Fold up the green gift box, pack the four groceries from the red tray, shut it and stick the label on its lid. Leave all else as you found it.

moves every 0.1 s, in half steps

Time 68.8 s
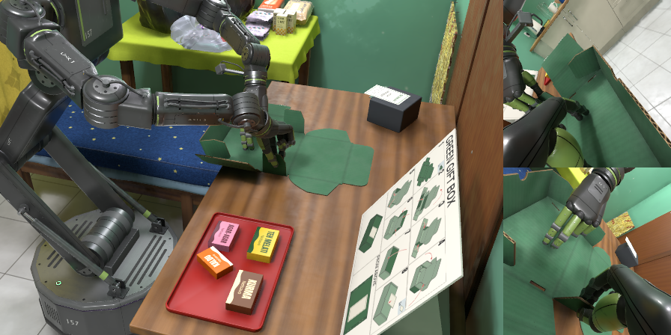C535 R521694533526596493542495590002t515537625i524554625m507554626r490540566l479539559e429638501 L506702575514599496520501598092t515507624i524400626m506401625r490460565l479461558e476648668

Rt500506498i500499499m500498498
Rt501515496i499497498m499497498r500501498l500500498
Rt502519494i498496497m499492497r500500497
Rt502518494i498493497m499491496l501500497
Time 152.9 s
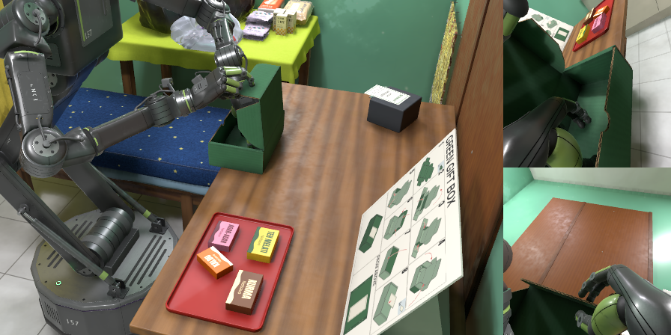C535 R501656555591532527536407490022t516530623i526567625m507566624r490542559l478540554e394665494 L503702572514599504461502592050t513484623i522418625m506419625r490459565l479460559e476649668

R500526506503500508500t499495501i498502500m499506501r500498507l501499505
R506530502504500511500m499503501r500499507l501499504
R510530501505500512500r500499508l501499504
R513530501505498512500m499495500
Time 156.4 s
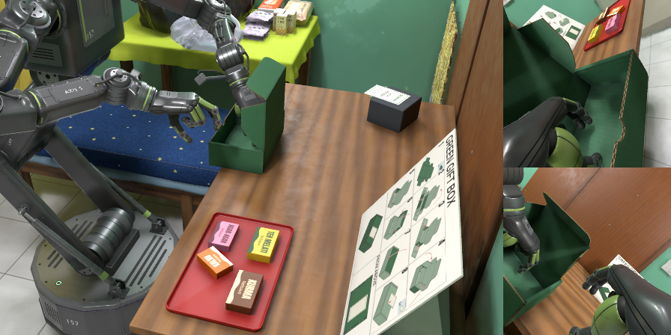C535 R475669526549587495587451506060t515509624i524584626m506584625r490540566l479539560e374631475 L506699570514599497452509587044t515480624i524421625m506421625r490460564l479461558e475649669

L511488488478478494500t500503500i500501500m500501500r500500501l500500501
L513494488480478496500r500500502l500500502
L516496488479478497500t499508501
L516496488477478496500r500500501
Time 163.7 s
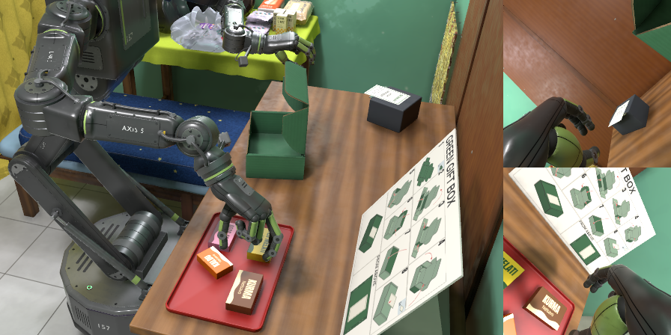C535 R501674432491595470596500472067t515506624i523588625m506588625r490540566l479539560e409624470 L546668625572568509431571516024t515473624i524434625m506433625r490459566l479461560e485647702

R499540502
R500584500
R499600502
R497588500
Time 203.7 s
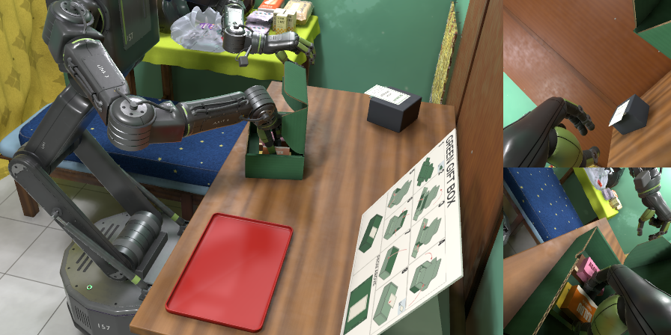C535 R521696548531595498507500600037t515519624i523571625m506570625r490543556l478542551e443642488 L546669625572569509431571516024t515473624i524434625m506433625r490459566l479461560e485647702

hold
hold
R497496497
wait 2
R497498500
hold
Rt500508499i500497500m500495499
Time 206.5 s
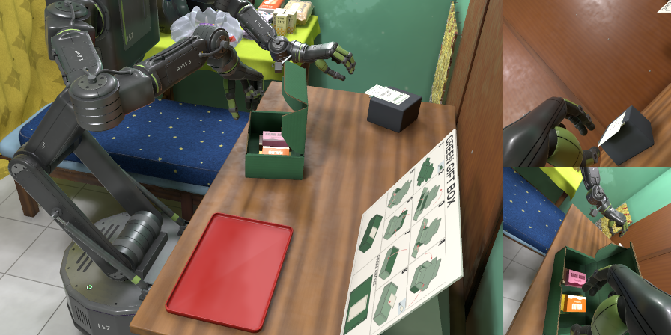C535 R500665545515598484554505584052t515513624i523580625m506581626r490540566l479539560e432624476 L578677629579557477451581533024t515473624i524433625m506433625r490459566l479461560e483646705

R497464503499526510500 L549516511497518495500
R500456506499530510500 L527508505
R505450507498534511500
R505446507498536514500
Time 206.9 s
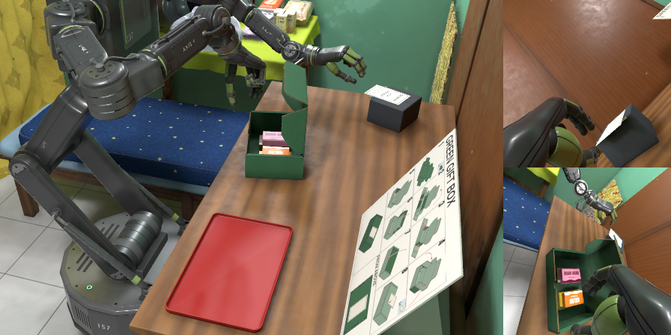C535 R500655546502598482573511568052t515513624i523580625m506581626r490540566l479539560e437619479 L587680630577554467457583537024t515473624i524433625m506433625r490459566l479461560e485647701

R508448507499536513500
R517450507499534513500e540460527 L497498500
R530454508498534514500
R542454510500536516500
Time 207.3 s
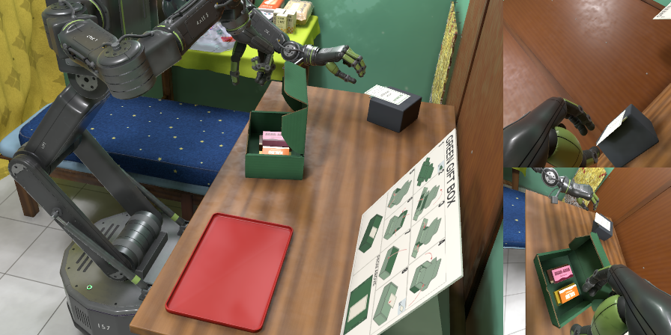C535 R504644548487598483586520546052t515513624i523580625m506581626r490540566l479539560e446610485 L587680630578554468457583536024t515473624i524433625m506433625r490459566l479461560e485647702

R548456512500534516500
R549458511500534516500
R556464512499534513500
R569476512499534513500
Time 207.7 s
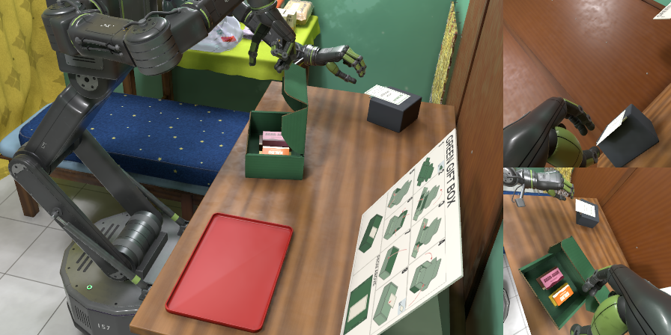C535 R515635551471595489592531523052t515513624i523580625m506581626r490540566l479539560e458603496 L587680630578554468457583536024t515473624i524433625m506433625r490459566l479461560e485647702

R582492513502532513500
R592508517502530513500
R596526515502528510500
R590546513501524508500
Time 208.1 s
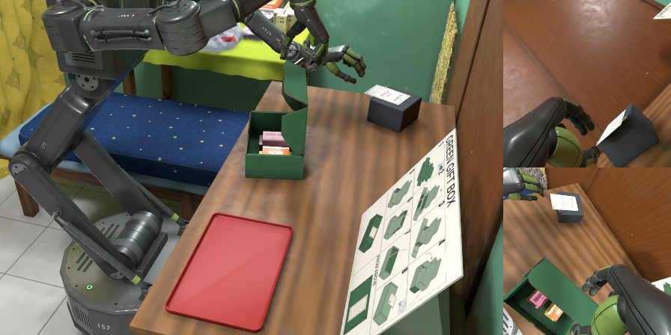C535 R534637555459591499591541502052t515513624i523580625m506581626r490540566l479539560e470602515 L587680631578554468457583536024t515473624i524433625m506433625r490459566l479461560e485647702

R570550508500518506500
R533530502
hold
R497498495500500497500
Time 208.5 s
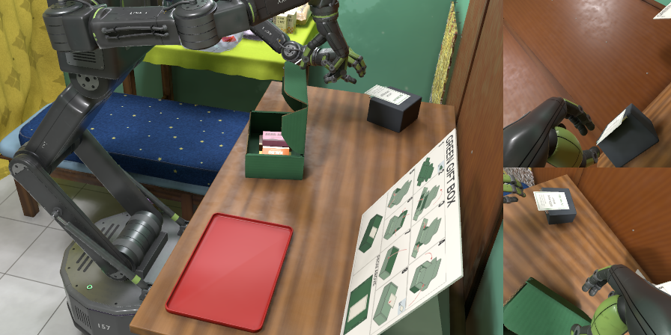C535 R544644556456590503590544494052t515513624i523580625m506581626r490540566l479539560e475604526 L587680631578554467457583536024t515473624i524433625m506433625r490459566l479461560e485647702

hold
hold
R497500500
hold
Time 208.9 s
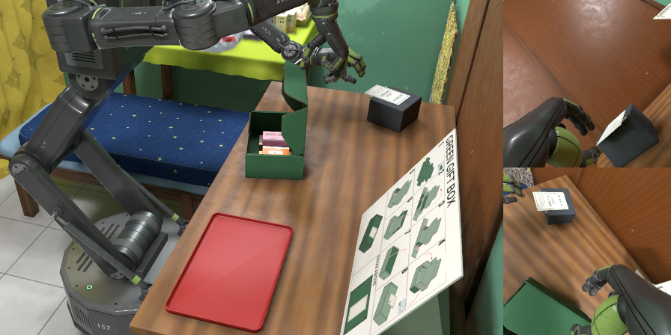C535 R544644556456590503590544494052t515513624i523580625m506581626r490540566l479539560e475604526 L587680631578554467457583536024t515473624i524433625m506433625r490459566l479461560e485647702

L497496495
hold
hold
hold
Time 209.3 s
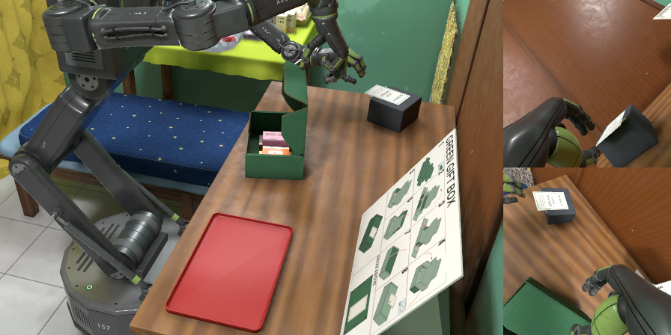C535 R544644556457590503590544494052t515513624i523580625m506581626r490540566l479539560e475604525 L587680630578554467457583536024t515473624i524433625m506433625r490459566l479461560e485647702

R484518500e496506483
R470538501e489514464
R467542498e488522463 L497496497
R470538498e491524471
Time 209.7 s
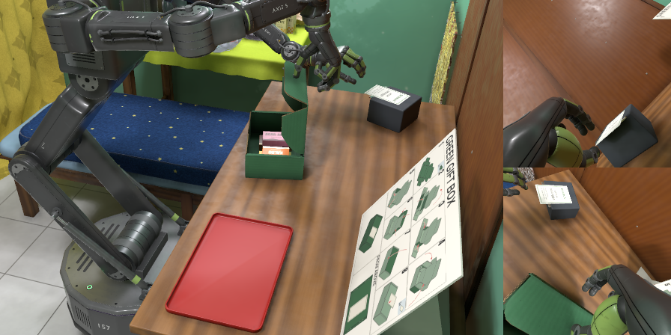C535 R540651556457590502590544494052t515513624i523580625m506581626r490540566l479539560e473607519 L587680630577554467457583536024t515473624i524433625m506433625r490459566l479461560e485648702

R476532500e493524478
R477534501t500505500i500496500m500495500e495524482
R479528500501500496500e491518476
R479522500499500492500t500501500
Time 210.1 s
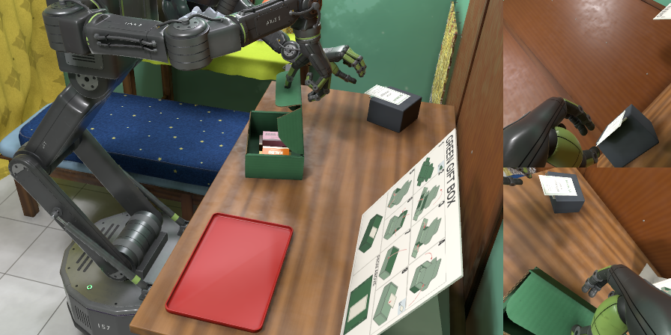C535 R536657557457590503590543494051t514512624i523578625m506578626r490540566l479539560e471611513 L587680630578554467457583536024t515473624i524433625m506433625r490459566l479461560e485647701

R477518499499500486500t501504500i500500499m500500499r500500499l500500499
R472518499499500483500t501507499i500499499m500499499r500500498l500500498
R469516499498500475500i500499500r500500497l500500497
R463516500498500469500r500500497
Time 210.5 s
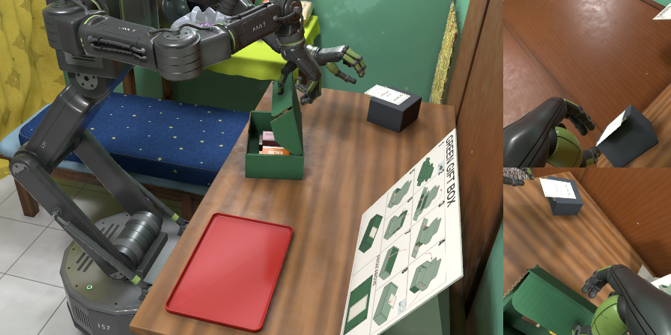C535 R531661557470595502595530494045t515516624i523576625m506576625r490540564l479539558e466614505 L587680630578554467457583536024t515473624i524433625m506433625r490459566l479461560e485647701

R460518500498500466500t501507500i500497500m500497500r500500497l500501498
R459518501499500465500i500496500r500501498l500501498
R459522501499500465500m500497500r500501498
R460524500498500463500t500506500i500496500m500497500e470518468
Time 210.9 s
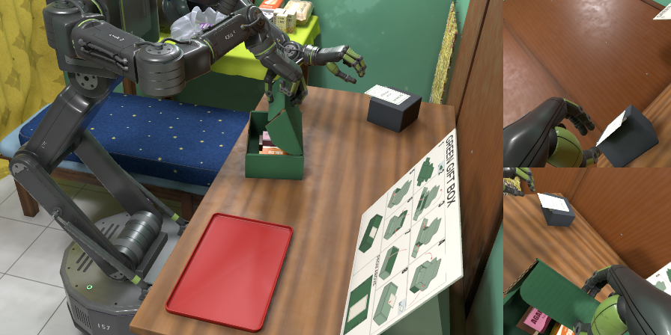C535 R524664557496600500600504493041t515518624i524574625m506574625r490541561l479540555e458617495 L587680630578554467457583536024t515473624i524433625m506433625r490459566l479461560e485647701

R462528501498500463500r500501498l500501499
R465530501499500465500i500498500l500501498
R466532502499500465500t500503500m500499500
R469536502496498465500t500502500i500499500l501500500
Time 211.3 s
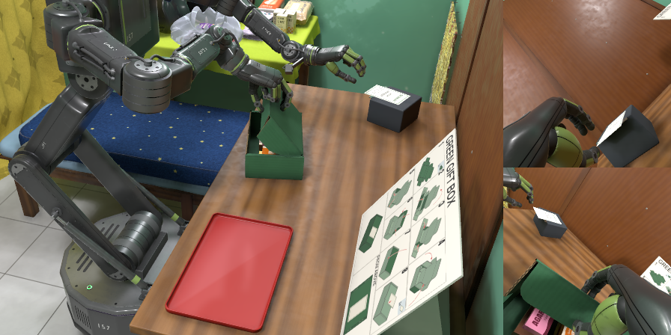C535 R517670558524597498597476493040t515519625i524574625m506573625r490542559l478541554e452624489 L587679630578554467457583536024t515473624i524433625m506433625r490459566l479461560e485647701

R472538502496498465500t501501500r500500501
R475538502499500465500i500499500m500500501l500499501
R477536501499500467500t500501500i500499500m500500501l499500500
R480534501498500472500t500501500i500501500m500501500r500500499e483544501
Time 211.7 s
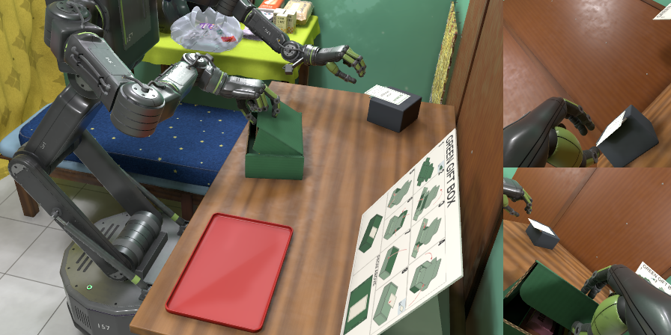C535 R513677558548588497587452494042t514517625i524574625m506574625r490542560l478540554e446636488 L587680630578554467457583536024t515473624i524433625m506433625r490459566l479461560e485647701

R486528501499500480500t500501500
R492520501499500486500
R494516500499500492500 L497498500
R496512502t501500500i500501500m500501500
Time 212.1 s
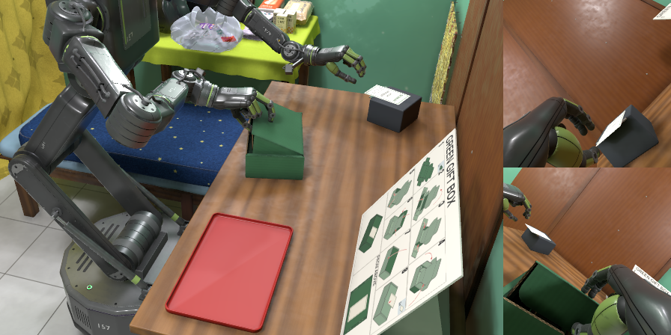C535 R511681558558582496581442494046t514515625i524576625m506576625r491542559l478541554e444642488 L587680630578554467457583536024t515473624i524433625m506433625r490459566l479461560e485647701

R497506500499500510500i500501500
R498500499500500524500i500501500
R498496499502500531500
R498498499501500533500t501506499i500498500m500498500r500499507l501498505e515464498
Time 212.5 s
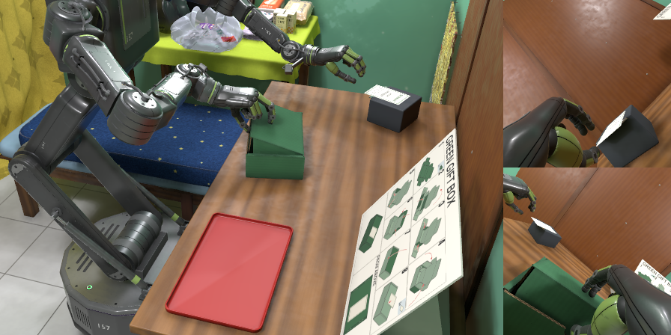C535 R510682558546589497589454493050t515513625i524578625m506578625r491542559l478541554e446639488 L587680630578554468457583536024t515473624i524433625m506433625r490459566l479461560e485647701

R497498497501500533500t501510499i500496500m500496500r500499505l501499504
R497498497502500531500r499500502l501500502
R494500498502500525500t500502500i500499500m500498500r499500500l501500500
R490502499501500517500t500495500i500505500m500502500r500500501l500500501
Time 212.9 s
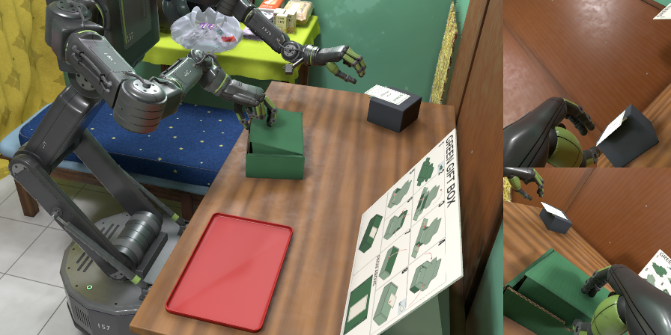C535 R509682558525597498596474493042t516520624i524576626m507578626r490541563l479540557e448632488 L587680630578554467457583536024t515473624i524433625m506433625r490459566l479461560e485647701

R490506499501500514500t499491500i500508500m500505500r500500502
R493506499501500514500t500491500m500505500r500500502l500500502
R493504499501500514500
R493504499501500514500t500496500i500503500m499504500
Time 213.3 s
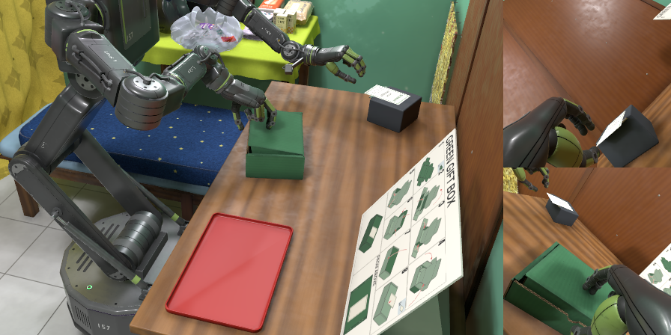C535 R507683558515599499599485493058t515511624i524583626m507584625r490541566l478539559e449631488 L587680630578554467457583536024t515473624i524433625m506433625r490459566l479461560e485647701

R496510499501500523500t500497500m499504500e512482505
R496514499502500528500
R497512497500500521500
R497508497501500508500
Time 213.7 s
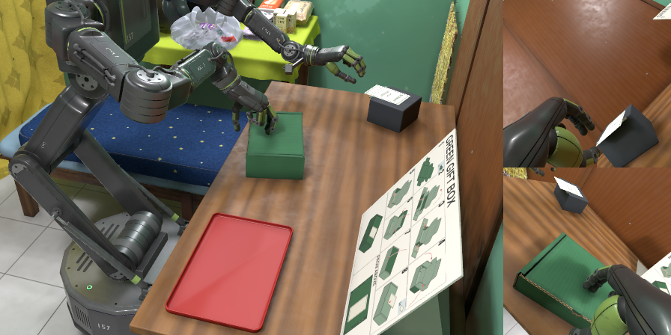C535 R506686559499600500600501494064t515508624i524586626m506588625r490541566l478539560e451628490 L587680630578554467457583536024t515473624i524433625m506433625r490459566l479461560e485647701

R497506497m500499500
R497510497500502503500m500498500
hold
Rm500498500
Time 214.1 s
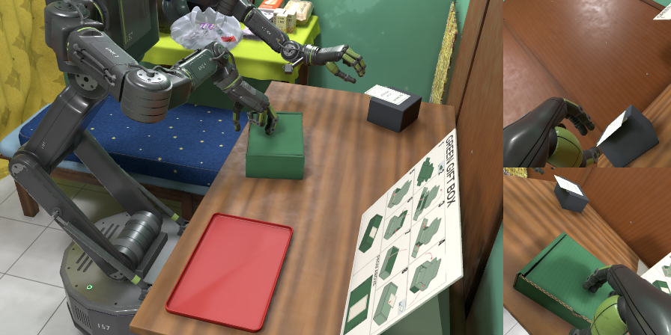C535 R506686559499600500600501493064t515508624i524585625m506588625r490541566l478539560e452628490 L586679630578554467458583536024t515473624i524433625m506433625r490459566l479461560e485647701

Ri500501500m500497500
hold
R495504496t500497500i500505500m500500501 L501500496
R498474487500496503500m500501500 L519516485495500496500
R504444477499492502500t500507500i500494500m500494500 L534530474492500491500
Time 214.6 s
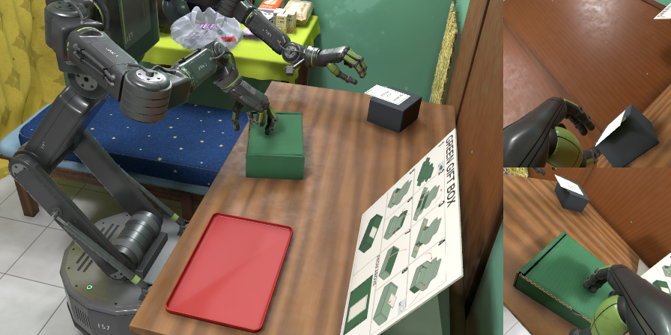C535 R506684558498600500600502494067t515506624i524588625m506587625r490541566l479539560e451627489 L589681629578553467458584535024t515473624i524433625m506433625r490459566l479461560e487649699

R511444470498484499500t500513500i500488500m500488500 L536526468494500492500
R513464464498474496500i500488500m500488500 L533514468
R512482460498468496500t500511500i500488500m500488500 L529506473
R512488460498466496500t500509500i500490500m500495500 L527500476t500496500i500504500m500505500
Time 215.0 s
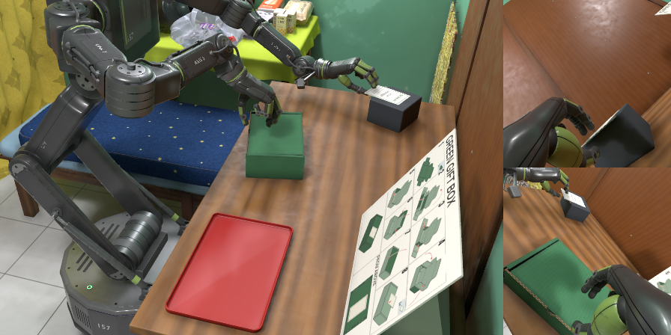C535 R509676550500600498599500512040t515519624i524575625m506574625r490541566l479539560e444622483 L597686622580549465462586533024t515473624i524433625m506433625r490459566l479461560e492653687

R513492458498466496500t500507500i500495500m500495500 L515498486
R513492458497464495500t500503500i500497500m500496500e464482477 L504498495t500496500i500504500m500505500
R513492458497464495500t500500499m500499500 L497498500498500499500t500496500i500504500m500505500e502500494
R513490461497464495500t500505499i500495499m500497499r500500499l500500499 Li500504500m500505500
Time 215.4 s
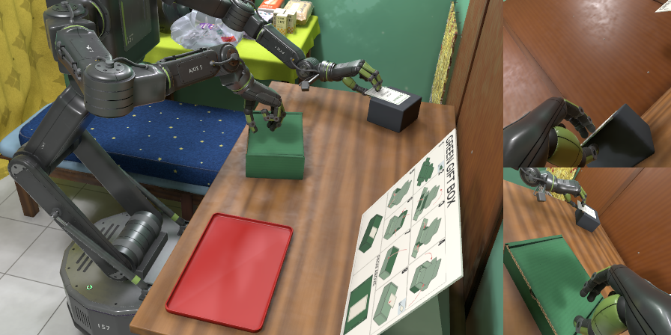C535 R512674541504600497593498538028t515525624i524568626m506569625r490541566l479539560e436618478 L599686620580549465462586533014t515468624i524438625m506439625r490459566l479461560e494653684

R514490459498464493500t500502500i500499500m500499500r500499500l501500500 Lt500497500i500504500m500505500
R513496458498464496500t500506499i500498499m500497499r500500499l501500499 Lt500496500i500505500m500505500
R513492458497466495500t500498500i500501500m500501500r500500501l500500501 Li500505500m500505500
R514490459497464495500t500498500i500501500m500500501 Lt499496500i500499500m500499500
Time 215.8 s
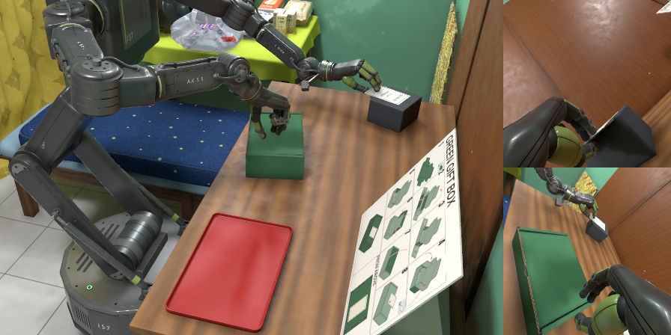C535 R516673532509600497579495561022t515529623i524566625m506567624r490540565l479539559e432617476 L599685620580548464462587532005t516464624i524443626m507444626r490459566l479461560e494653683

R514492459497464495500t500497501m500501501 Lt499496500m500499499
R513492461497464495500 Lt500496500
R512492460497464495500 Lt500496500
R512492465498466496500 Lt500499500i500501500
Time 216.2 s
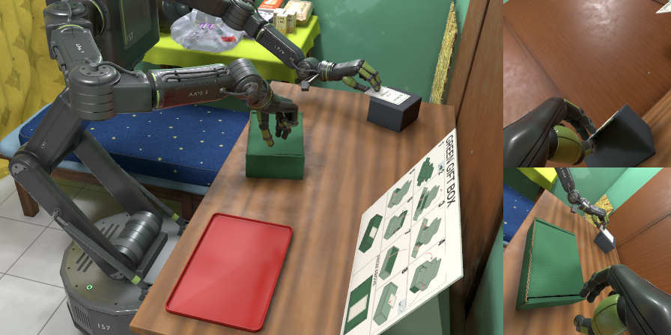C535 R520671523514599498560493580026t515526624i524567625m506568626r490540566l478539560e431619476 L599686620580548464462587532004t515460624i524440625m507443625r490459566l479461560e494653684

R507494480500478497500 Lt500496498i499504499m500503499r500500499l500500499
R501496493 Lt501492497i499506498m499505498r500500497l500500497
Lt501490496i499506498m499506497l501500497
Lt501492497r500500497
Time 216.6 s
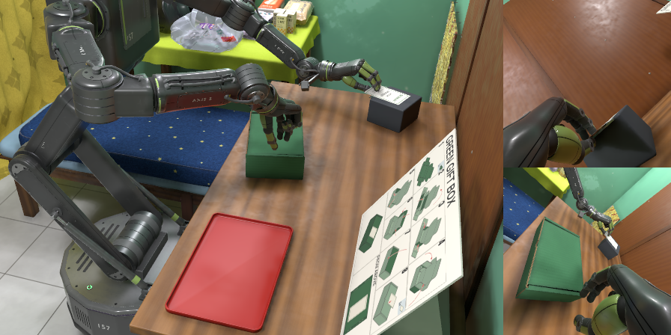C535 R521671520515599499552493585026t515526624i524567625m506568626r490540566l478539560e432621476 L599685620580548464462587532000t515458623i524442625m506443625r490460564l478461558e494653684

L498498499m500506497r500500497l501499497
L503488497t501494498
L505476494r500500497
L508464491m500505498r500500497l500500498
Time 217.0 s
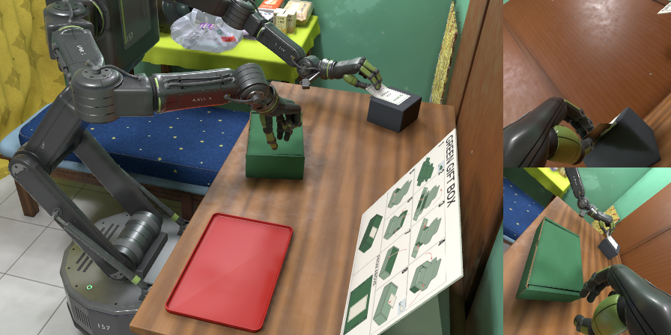C535 R521671520515599499552493585026t515526624i524567625m506568626r490540566l478539560e432621476 L599683619580548465462587532000t515457623i523444625m506445624r490460560l479460555e494652684

L512458489l500500498
L512452489r500499497l500500498
L511452488l500499498
L512450486502500501500
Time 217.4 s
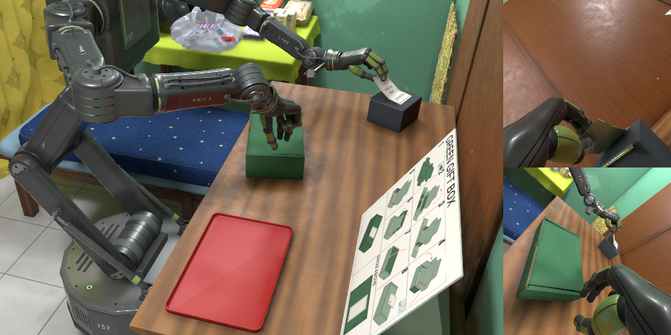C535 R521671520515599499552493585026t515526624i524567625m506568626r490540566l478539560e432621476 L602675617580548465462587532000t515456623i523445624m507445624r490459557l479460552e496649684

L512446486503500503500m499504498r499499499
L506442490503500503500
L495440490503500503500
L472448481503500503500e501478520
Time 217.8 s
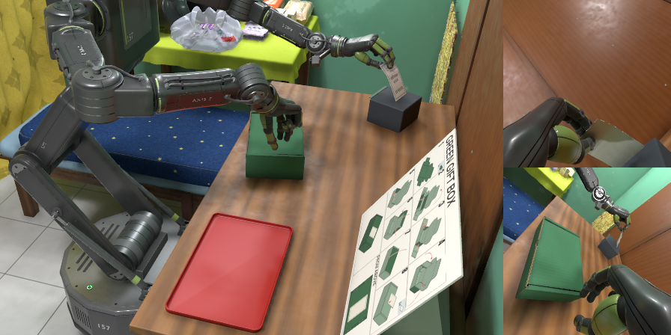C535 R521671520515599499552493585026t515526624i524567625m506568626r490540566l478539560e432621476 L604662614579551466460585534000t515457623i523444624m506445624r490458556l478459551e497646685

L448460465e499472526
L426478448503498500500e503474518
L414494438504494498500e503484505
L409500434504490498500e505498491
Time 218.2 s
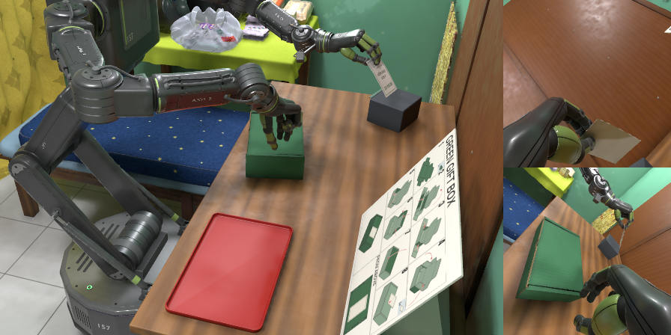C535 R521671520515599499552493585026t515526624i524567625m506568626r490540566l478539560e432621476 L589658604580552469459584535000t515457623i523444624m506445624r490458556l478459551e497640690

L409500434504490498500e508508478
L409504434506490500500e511514470
R499498502 L409502434507488498500e513518458
L409500434505488497500e513524445
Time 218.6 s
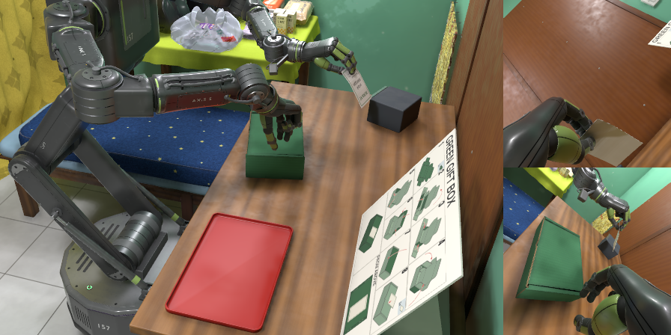C535 R521671520515599499552493585026t515526624i524567625m506568626r490540566l478539560e432621476 L570659590582553478456583535000t515457623i523444624m506445624r490458556l478459551e499643684

L409500434504488498500e512530438
L409498434504488498500e509534429
L409500437505488497500e506534420
L409500437505488497500e501532411
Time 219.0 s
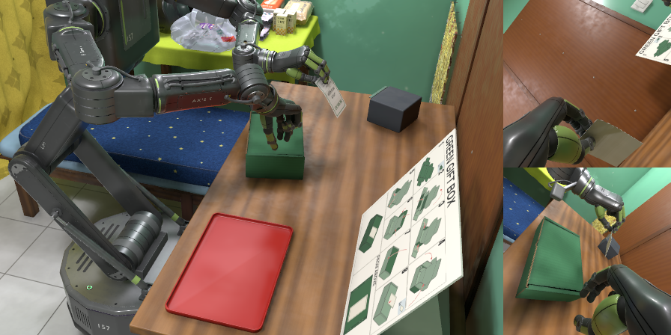C535 R521671520515599499552493585026t515526624i524567625m506568626r490540566l478539560e432621476 L550659576584552488454582534000t515457623i523444624m506445624r490458556l478459551e500650668

L409500434505488497500e495532403
L409500434504488498500e487532396
L411500435504488498500e482528393
L411500438505488497500e470528394
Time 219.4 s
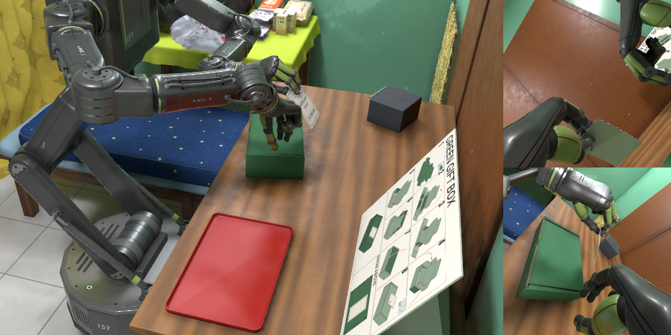C535 R521671520515599499552493585026t515526624i524567625m506568626r490540566l478539560e432621476 L530660562586552497452581533000t515457623i523444624m506445624r490458556l478459551e498657646

L415500442505490497500e454538404
L447500464503494500500e464532441
Le485514481
hold
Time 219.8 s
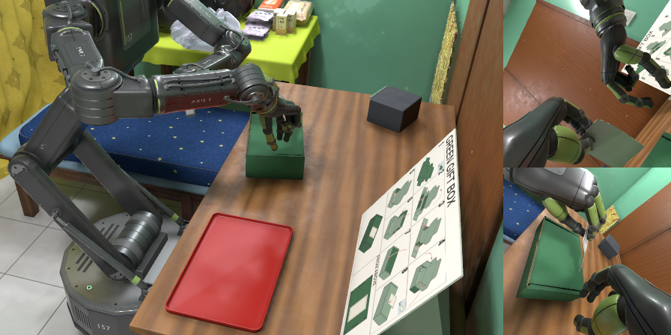C535 R521671520515599499552493585026t515526624i524567625m506568626r490540566l478539560e432621476 L518661553586551503451581533000t515457623i523444624m506445624r490458556l478459551e491662633

Lt500495498m500505498r500499499l500499500
hold
hold
hold
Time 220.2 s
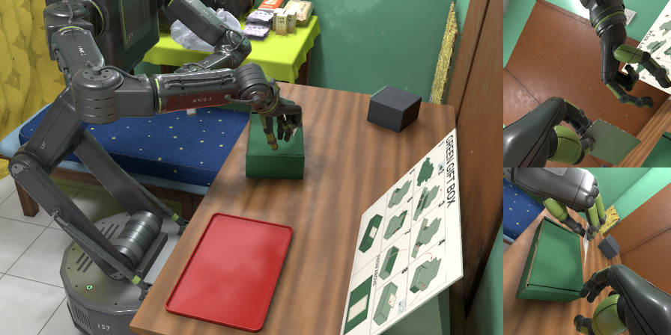C535 R521671520515599499552493585026t515526624i524567625m506568626r490540566l478539560e432621476 L519661554586551503451581533000t515457623i523444624m506446624r490457556l478458551e491662633

hold
L499498504
hold
hold
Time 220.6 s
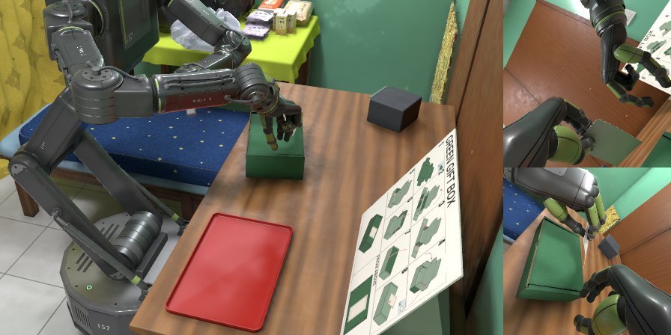C535 R521671520515599499552493585026t515526624i524567625m506568626r490540566l478539560e432621476 L518661554586551503451581533000t515457623i523444624m506446624r490457556l478458551e491662633

hold
L502508501496486499500e479518479
L503518500491472498500e458532460
L504522498490466499500
